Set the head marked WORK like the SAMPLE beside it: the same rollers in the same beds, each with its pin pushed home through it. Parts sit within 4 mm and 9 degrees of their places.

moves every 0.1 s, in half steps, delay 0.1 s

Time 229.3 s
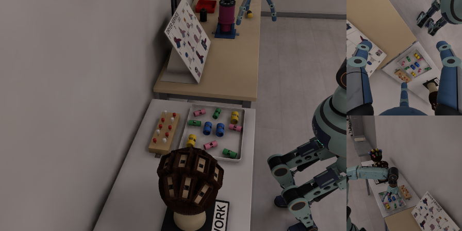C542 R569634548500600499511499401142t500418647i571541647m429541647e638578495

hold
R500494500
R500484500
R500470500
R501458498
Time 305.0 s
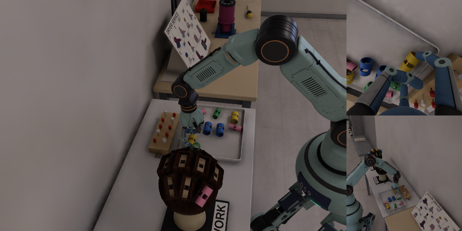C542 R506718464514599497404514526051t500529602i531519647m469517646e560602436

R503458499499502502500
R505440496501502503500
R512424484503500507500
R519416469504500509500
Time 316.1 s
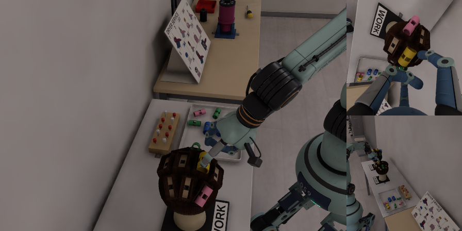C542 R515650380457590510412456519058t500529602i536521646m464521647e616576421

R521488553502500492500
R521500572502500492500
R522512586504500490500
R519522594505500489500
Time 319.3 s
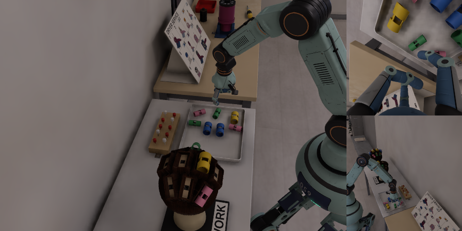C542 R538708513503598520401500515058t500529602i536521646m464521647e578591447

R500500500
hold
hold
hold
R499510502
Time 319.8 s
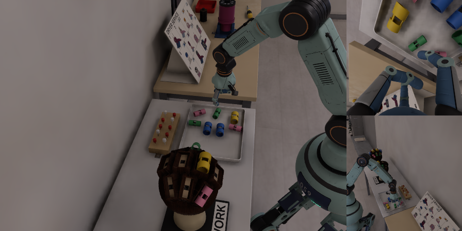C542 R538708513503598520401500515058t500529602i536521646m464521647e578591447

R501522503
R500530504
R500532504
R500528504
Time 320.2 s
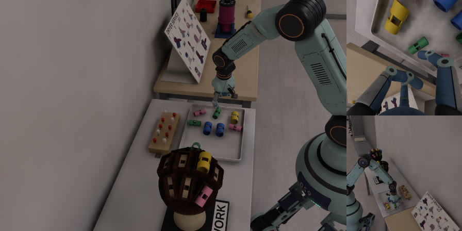C542 R538714514503598520401500515058t500529602i536521646m464521647e576593450

R502524504
R501516503
R501510503
hold
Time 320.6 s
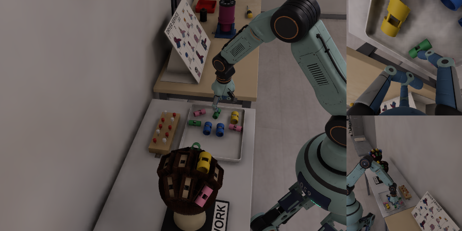C542 R539718514503598520401500515058t500529602i536521646m464521647e574595452

R500502500
hold
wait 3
R500502500
hold
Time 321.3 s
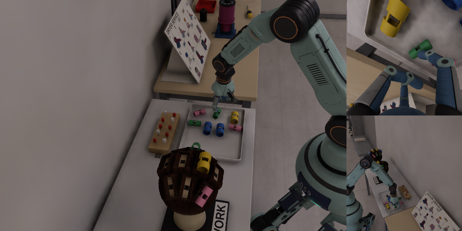C542 R539718514503598520401500515058t500529602i536521646m464521647e574595452

hold
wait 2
R500502500
hold
hold
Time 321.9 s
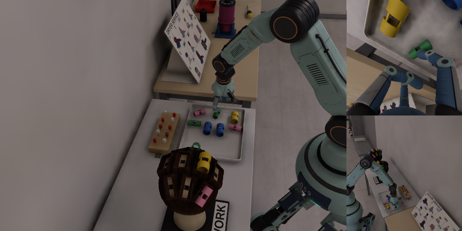C542 R539719514503598520401500515058t500529602i535521646m464521647e574595452

hold
Ri501500501
hold
R498500496i501499501
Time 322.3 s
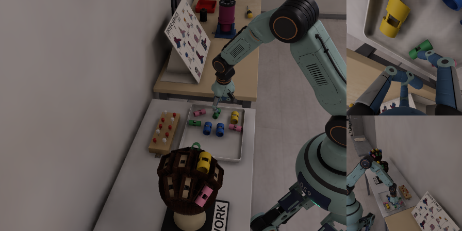C542 R539719514503598520401500515058t500529602i536521647m464521647e574595452

R495500490i501499500
R495500490
R497500493i501500499
Ri501502499
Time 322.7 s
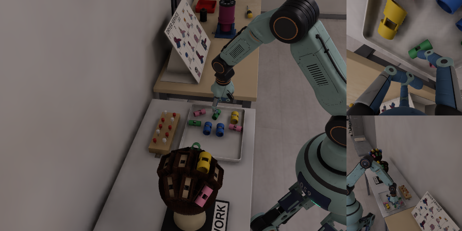C542 R538718513503598520401500515058t500529602i536520647m464521647e574595451

R499502497
Ri500501500
R500500500
Ri499499501
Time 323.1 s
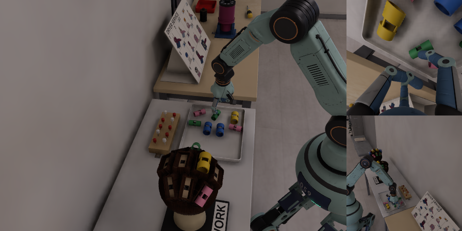C542 R538719512503598520401500515058t500529602i536521646m464521647e574595451

R500498500i498499501
R499490497
R500480496
R500470493497506501500i501500500
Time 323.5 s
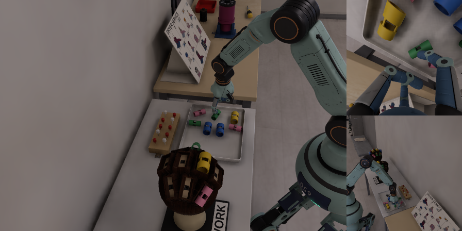C542 R537717512503598520401500515057t500529602i535520647m464521647e575594450

R499466490492512502500
R497468486487518506500
R494470482484522507500
R495474481483524504500
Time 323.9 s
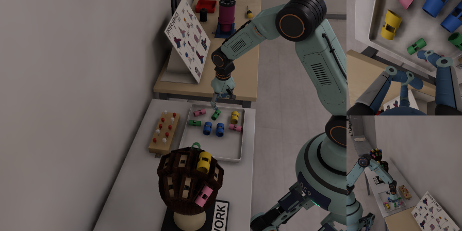C542 R537709509501599512404498527058t500529602i536520647m464521647e578591448

R495482478483522504500
R495490478486516503500
R497496482490512501500
R498506487494510501500
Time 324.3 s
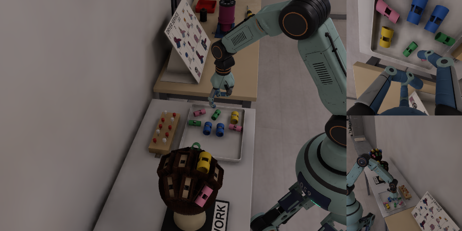C542 R536707504501600502408500539058t500529602i536520647m464521647e579591448

R500518493497506501500
R499520497497502501500
R498518499
hold
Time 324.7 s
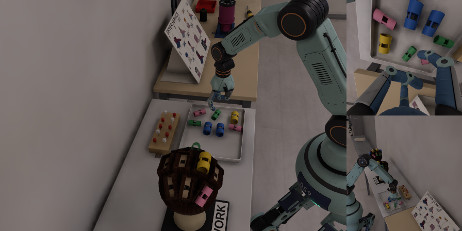C542 R536710503500600500409500542058t500529602i536520647m464521647e577592449

R500502500
hold
hold
hold
R500508500500502500500
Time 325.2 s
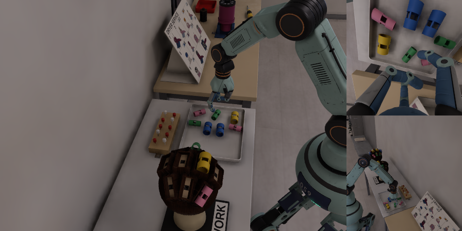C542 R536711503500600500409500542058t500529602i536520647m464521647e577592449

R500516500500506500500
R498522499500510500500
R497524498500512500500
R498526499500510500500
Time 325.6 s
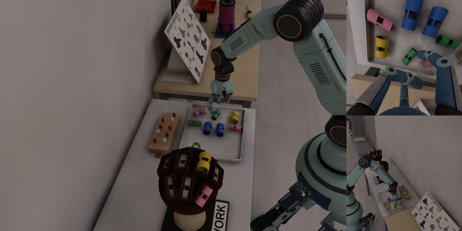C542 R535715503500600500412500548058t500529602i536520647m464521647e575594451

R498528499
R500526500
R500520500
R500514500
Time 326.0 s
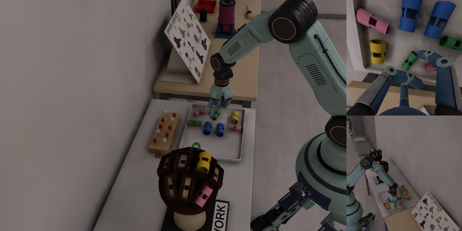C542 R535720503500600500413500550058t500529602i536520647m464521647e573596453

R501510498
hold
R500502500
hold
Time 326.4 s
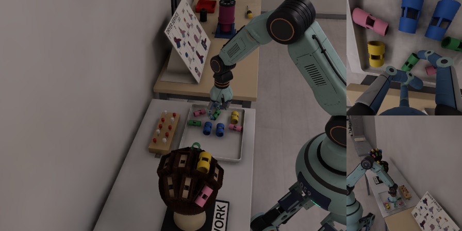C542 R535722502500600500413500550058t500529602i536520647m464521647e572597453

hold
Ri495498500m504498500
hold
Rm504498500
hold
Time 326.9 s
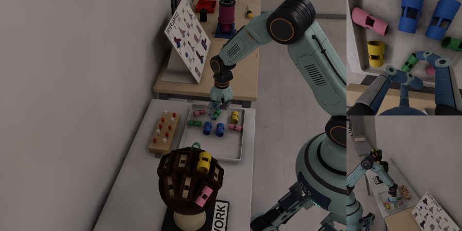C542 R535722502500600500413500550052t500529602i532519647m468519647e572597453

Ri498499499m503498500
Rm504498500
Ri498498499m504498500
Ri497498499m504498499
